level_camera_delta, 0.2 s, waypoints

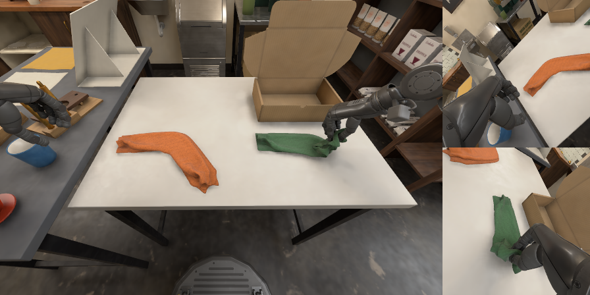R 341 384 346, 10 99 -10, -72 14 68, 3, tips 14 33 125, 20 50 125, 4 52 126, -12 47 122, -27 49 109. L -361 260 252, 0 100 0, -21 0 -98, 39, tips 15 -20 124, 21 -74 125, 4 -73 126, -13 -74 122, -27 -76 109. Base. Head 0 43. Camera 423, 0 78 62, 100 0 0

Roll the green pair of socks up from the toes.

R486515518483504482497t506538483i499480491m501490495r500500500l500500500 L500500500t500500500i500500500m500500499r500499500l500500500 B500500500
